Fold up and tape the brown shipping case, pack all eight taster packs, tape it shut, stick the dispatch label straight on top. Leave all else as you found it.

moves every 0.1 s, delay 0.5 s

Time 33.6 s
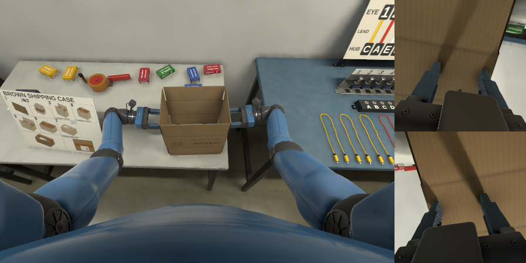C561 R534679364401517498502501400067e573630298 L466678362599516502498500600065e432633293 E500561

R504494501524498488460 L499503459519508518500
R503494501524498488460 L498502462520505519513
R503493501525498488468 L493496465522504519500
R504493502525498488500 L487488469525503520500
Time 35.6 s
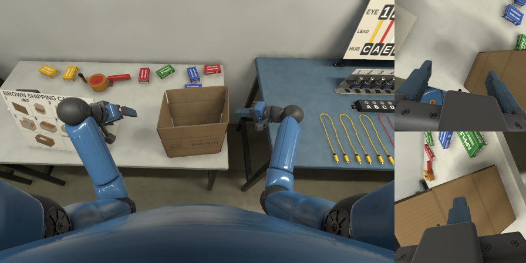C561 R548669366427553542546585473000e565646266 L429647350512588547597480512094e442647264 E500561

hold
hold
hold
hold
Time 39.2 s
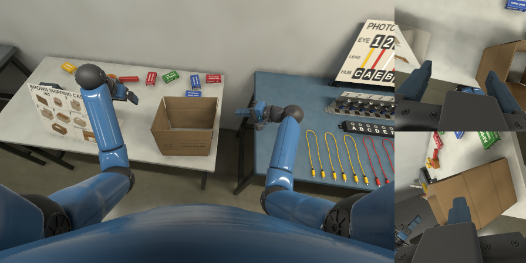C561 R548669366427553542546585473000e565646267 L428647366501593538599503490094e440641282 E500561

B494481513
B497490507
hold
hold
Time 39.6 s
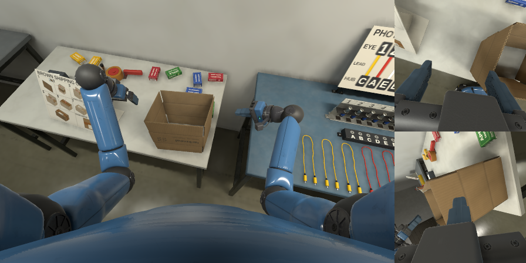C561 R548669366426553542546585473000e564646267 L427647366501593538599503490094e440641282 E500561

hold
hold
hold
hold
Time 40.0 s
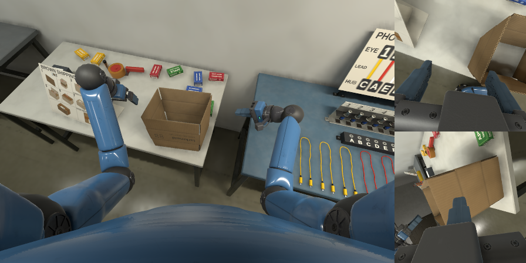C561 R548669366427553542546585473000e564646266 L427647366501593538599503490094e440641281 E500561

hold
hold
hold
R482500497500496500500 L515507501498504500500
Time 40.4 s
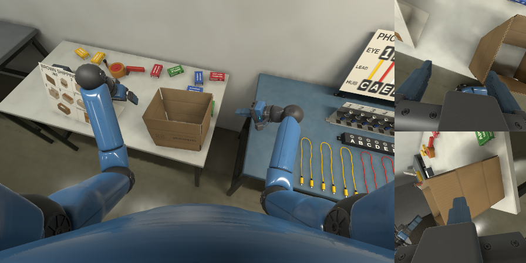C561 R548669366427553542546585473000e565646266 L428648366501593538599503490094e441641281 E500561

R465499493500492500500 L532513501496508500500
R460499492500491500500 L538515500495509500500
R461500492500491500500 L537514500495509499500
R461500492500491500500 L536514501495509499500
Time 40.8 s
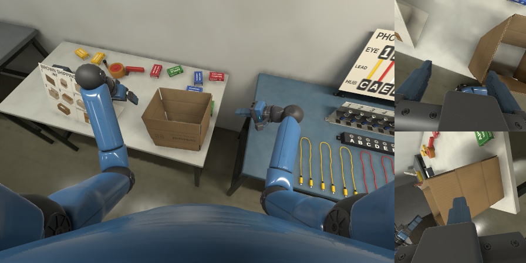C561 R548669366427553542546585473000e565646266 L427647366501593538599503490094e441641281 E500561

R464499492500492500500 L533514501496509499500
R478499495500495500500 L520508500
R493499498 L506502499499502500500
hold
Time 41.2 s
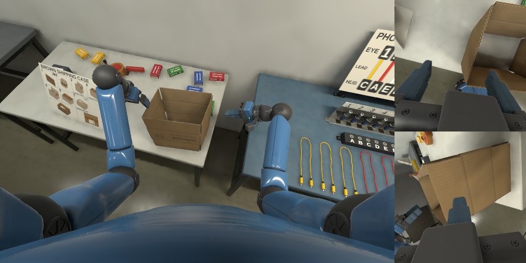C561 R529669363421553531550585480000e561647266 L445655366507595530597501475094e445641282 E500561

hold
R500500500
hold
R495502501 L501512498
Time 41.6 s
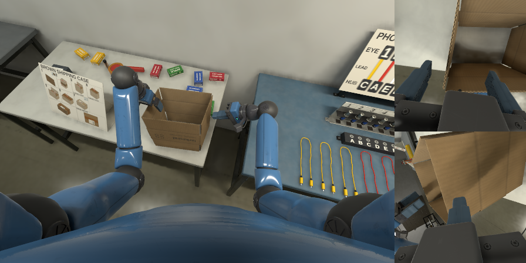C561 R521669361420554526551584483000e560647267 L452658366509596526595500469094e448641282 E500561

R486506502500501500500 L503533494
R482506503 L506535493500501500500
R485502502 L510517495
R487500502500500498500 L513503496
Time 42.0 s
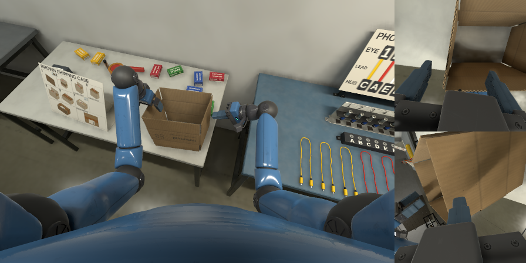C561 R521669361420553526551585483000e559647267 L452658367509596526595500468094e448641282 E500561

R486500504499500495500 L515500496
R485501505498499493500 L515501496500499500500
R484503504497498492500 L516502498500498500500
R481506503497497492500 L516504499498497500500
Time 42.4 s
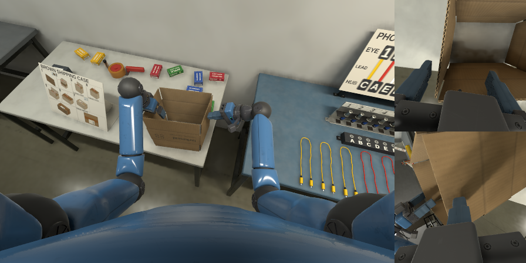C561 R515671362420553527551585483000e558647267 L455669364509596526595500468094e449644276 E500561

R479510502497496492500 L517505499496496500500
R481515501497496491500 L517506500495497501500
R486518500498497491500 L516508501494497501500
R492520498498497492500 L516509501494496501500
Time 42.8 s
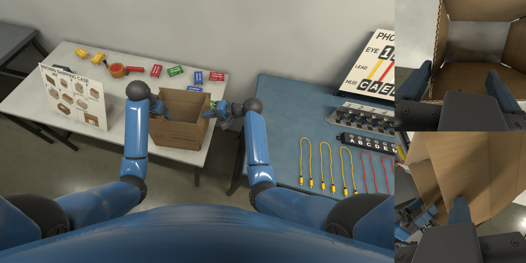C561 R508671364425562524559578481000e555645271 L461670363508596526595501469094e451644274 E500561

R497522497497496492500 L515511501494497500500
R500521496497496492500 L514512501494497500500
R503518496498498492500 L512513501494498500500
R503514498499499493500 L511514500494499500500
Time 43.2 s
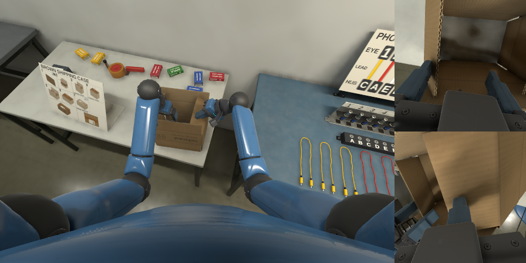C561 R501677365433572518570569482000e552644276 L468673363504598520597501475094e454643278 E500561

R503511499 L510514500494499500500
R502508499499500499500 L509515499494500500500
R502505499 L509516498494500500500
L508516499496500500500
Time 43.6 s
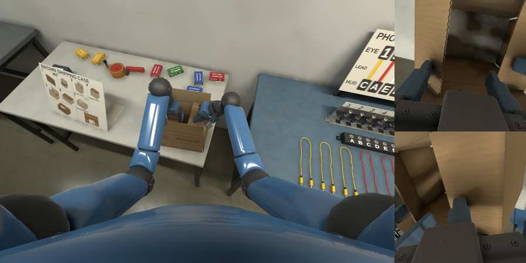C561 R500685364442581513579559483000e550643278 L474678363501599510598501479094e457641282 E500561

L506517499
L504513499499500499500
L503507499
L502502500
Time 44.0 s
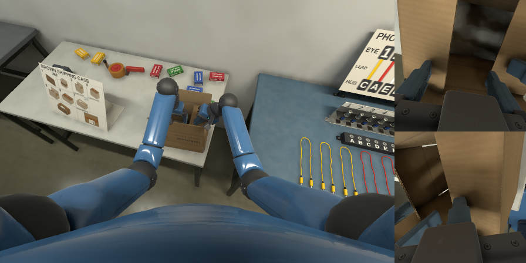C561 R501687364444582512580557483000e550642278 L477683363500600502598500480094e459639285 E500561

hold
hold
R515486497
R528470495500499500500
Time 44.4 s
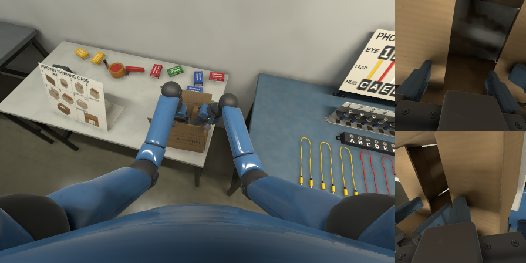C561 R501687364444582512580557483000e550642279 L479688363499600500598501480094e460639286 E500561

R525466499504495500500
R515470503508490499500
R506475507512486498500
R500479510515484497500
R496482512516482497500
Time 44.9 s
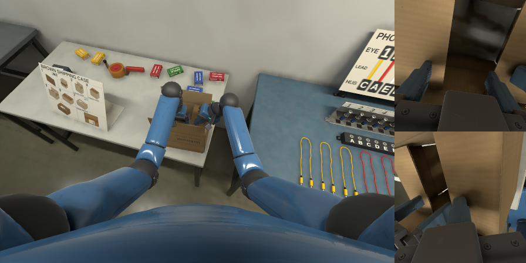C561 R505683363444582512580557483000e552643277 L479688363500600500598500480094e460639285 E500561

R495482513516482498500
R495483513516482498500
R496484514516482497500
R496486515516482497500
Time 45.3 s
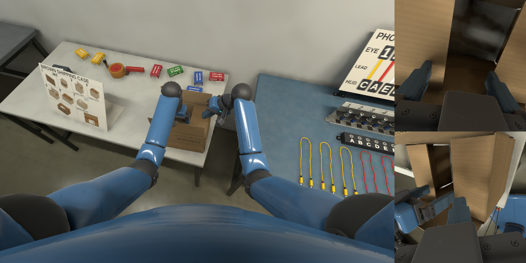C561 R510670365444581515582556506000e552642280 L479688363500600500598500480094e459639286 E500561

R496487518517482498500
R497491522516483498500
R498492526516483498500
R499495529516482498500
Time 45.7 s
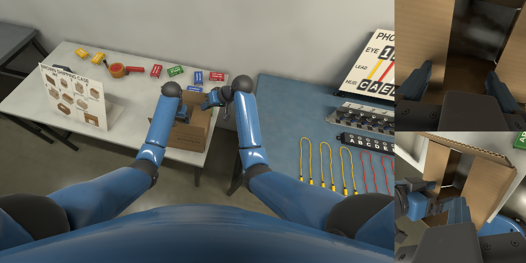C561 R508662370442579519578547542000e552640284 L479688363500600500598500480094e460639286 E500561

R499498531516482497500
R499499531517482497500
R499500531517483498500
R500501528517483498500
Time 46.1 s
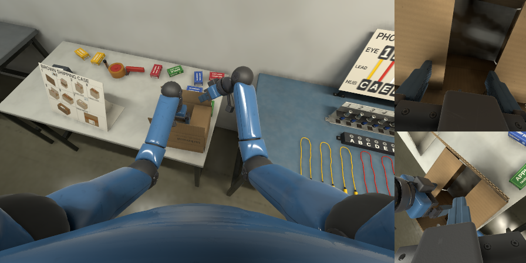C561 R507657379439576522563530571000e551636292 L479688363500600500598500480094e460639286 E500561

R501505524516483497500
R503519513511488498500
R505531501506494499500
R502526486
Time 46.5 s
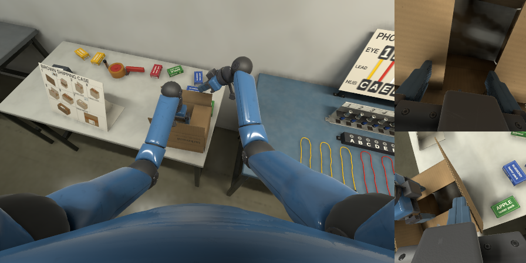C561 R506657395435572524538504593000e551628302 L479688363500600500598500480094e460639286 E500561

R499514475
R497507474
R496504479
R495505481
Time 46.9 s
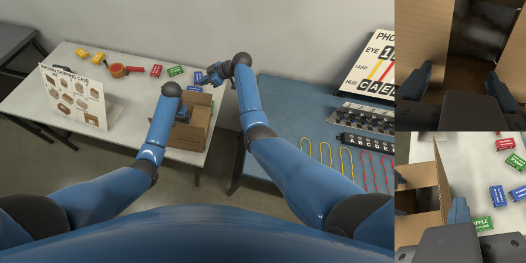C561 R507662401433570523520487597000e552624307 L479688363500600500598500480094e460639286 E500561

R495507482
R495510482
R495513483
R496516484
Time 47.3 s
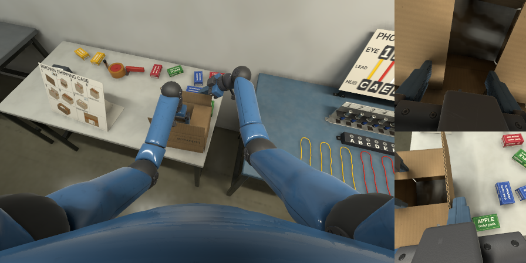C561 R506668391433570524520486597000e552632297 L479688363500600500598500480094e460639286 E500561

R497520485 L500498501500501500492
R497521488 L500479502501506501500
R498521491 L499459502503511501486
R499520494 L500455501507515502500
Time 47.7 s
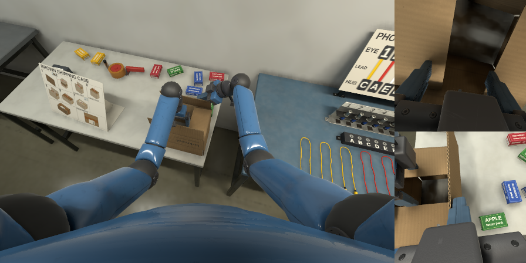C561 R505670384433570525520485597000e552637290 L479688362500600500598500480094e459639286 E500561

R500522494 L500461499511519502500
R500521497 L500470497511523503500
R501521499 L500478496509526505500
R501515500 L501481495508527506500
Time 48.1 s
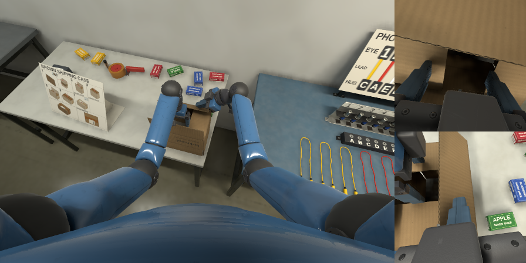C561 R503675379432569524520485597000e552640285 L479681363499600501597501474094e460639286 E500561

L501482495507527507500
L502483495507527507500
L502483495507527506500
L502482494508527506500
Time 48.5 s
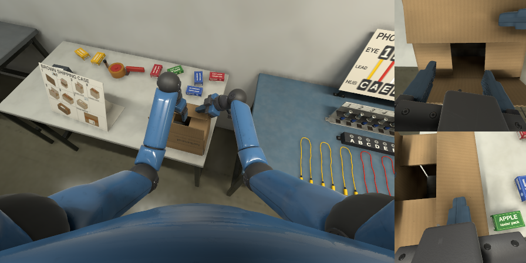C561 R503683377432569524520486597000e552640284 L479665361498599517584511446080e460641281 E500561

L502484494507527507500
L501488493505527507500
L501494492504527507500
L500501492501527507500
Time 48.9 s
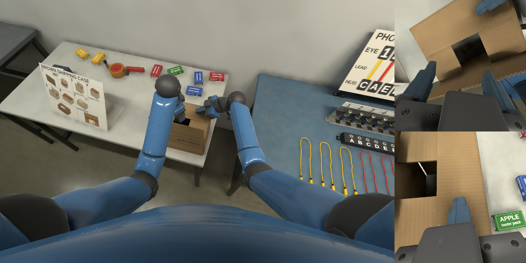C561 R503684377432569524520485597000e552640284 L480657359499596530552526419080e460643276 E500561

L499506491499525507500
L499505495499515504500
hold
hold
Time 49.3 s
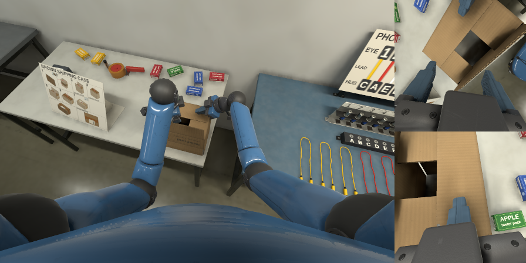C561 R503684378432569524520485597000e552640284 L480651355504592539512538408080e458645272 E500561

hold
hold
L501501502
L501501503
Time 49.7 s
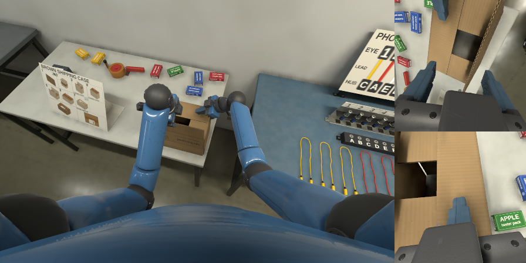C561 R503684377432569524520485597000e552640284 L480652352508593537482538409080e457646269 E500561

hold
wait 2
L500519502500503500500
L499534505500506500500
L501528512500505500500
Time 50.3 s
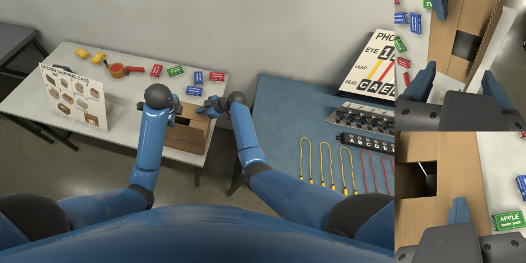C561 R503684377432569524520485597000e552640284 L480652352508593537482538409080e457646270 E500561

L504516520500503500500
L506509522499501501500
L506507521497500501500
L506510521494500501500
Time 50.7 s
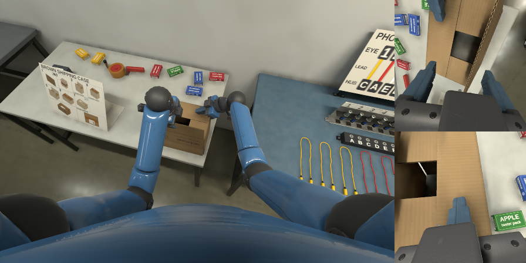C561 R503684377432569524520485597000e552640284 L480660353509593536478538410080e455647266 E500561

L505514521492500502500
L503518521490501500500
L498521520489502497500
L491522518489501496500
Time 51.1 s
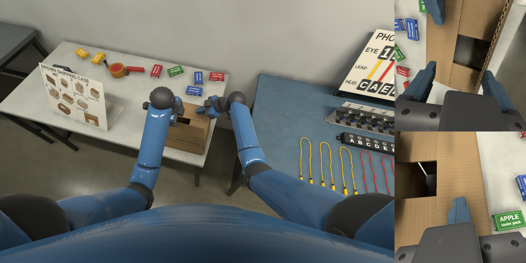C561 R503684378432569525520485597000e552640284 L482665361509594534475535410080e457645272 E500561

L483523516489501496500
L476522514490501496500
L472520513491501496500
L470518511492501497500
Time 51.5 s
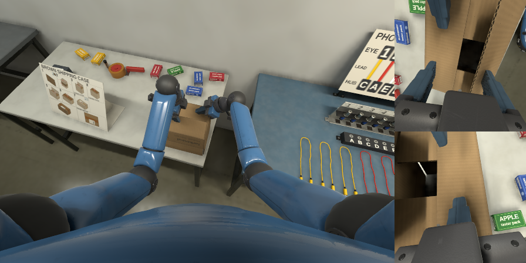C561 R503684378432569525520485597000e552640285 L483671369510598518474520406080e459639285 E500561

L470517510493500498500
L474516507496500499500
L480515505
L488514503
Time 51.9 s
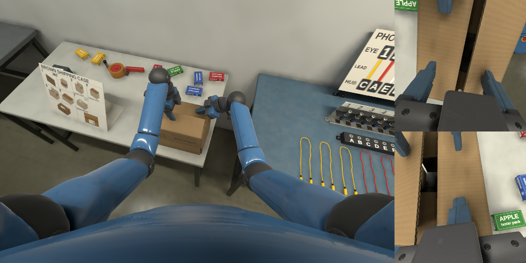C561 R503684378432569525520485597000e552640284 L473680375517599500474504404080e455634296 E500561

L494511502
L497508501
hold
hold
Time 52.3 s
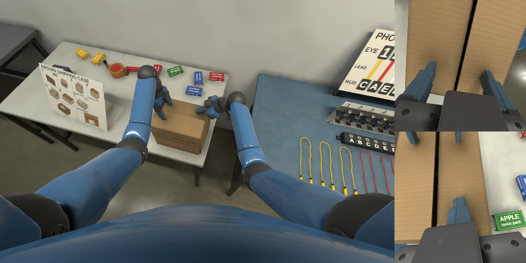C561 R503684378432569524520485597000e552640284 L464684377519598494474499403080e450630301 E500561

R499496492498502491500
R499486482497505484500
R497488471497506483500
R495497460497505484500
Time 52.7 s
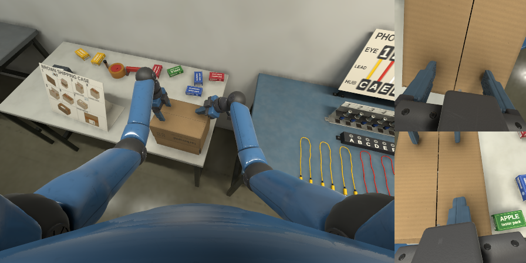C561 R503684378432569524520485597000e552640285 L463686378519598495474500403080e450630302 E500561

R494502456498505485500
R494503456498505485500
R494503457498505485500
R494504458498505485500
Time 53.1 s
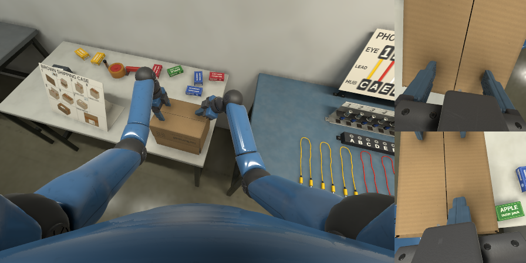C561 R502680366449582526523484596000e550643276 L463685377518598495474500403079e450630301 E500561

R496510463497505486500
R497517472497504488500 L499507500
R500526491498502493500
R504531508 L499507500500500500500
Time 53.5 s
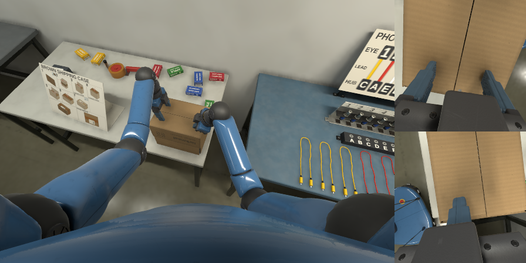C561 R500680349469591527526481595000e549648262 L463686377518598495474500403079e450630301 E500561

R508520515500500500500 L498507498500496500500
R510506517 L497507495500490500500
R513501517 L496507492500485500500
R515500519 L497507490499481499500
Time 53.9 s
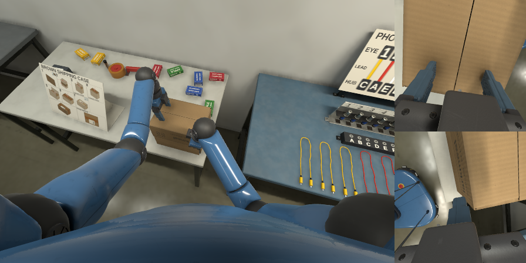C561 R500688337486596526528479594000e549649256 L463686378518598495474500403079e450630301 E500561

R516500521 L498507488499480499500
R516500522 L499507488500481500500
R515500523 L500507489500481500500
R513500525 L502507490499480500500
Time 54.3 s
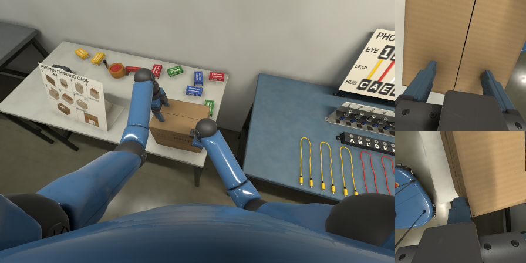C561 R505693344486596525528479594000e549648258 L462685375519598499491500400080e450632297 E500561

R511500526 L503507490499480500500
R509500527 L503507490499481500500
R508500529 L504507490499481499500
R507500530 L505507490500480499500
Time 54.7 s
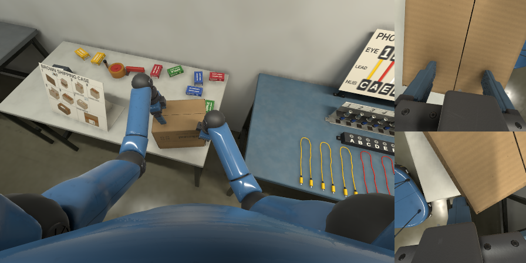C561 R511693353486596525528479594000e549647264 L461685372519598504517501401079e449637291 E500561

R504500530 L506507490500480500500
R502500530 L507507491499481500500
R500499531 L508507493499481500500
R499499532 L509507494499481500500
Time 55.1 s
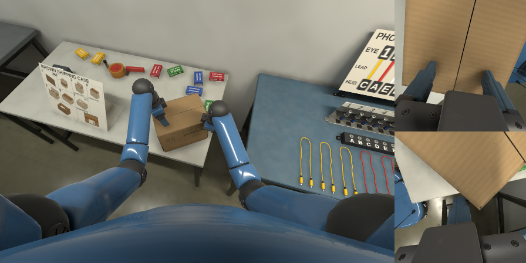C561 R516693364486596525528480594000e548644274 L463686369517598509546500411079e450640285 E500561

R497500532 L510507494499481500500
R495500530 L510507494499481500500
R494500524 L509507495499485500500
R495500518 L507507497500490500500
